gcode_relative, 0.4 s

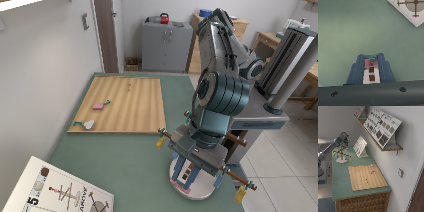R 490 550 227, 21 25 -95, 77 -64 1, 22. Base. Camera 587 721 597, -10 -76 -64, -99 6 8

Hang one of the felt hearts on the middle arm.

G91 G1 X-20.2 Y-23.9 Z-0.3 A0.0 B0.0 C0.0 S0.1
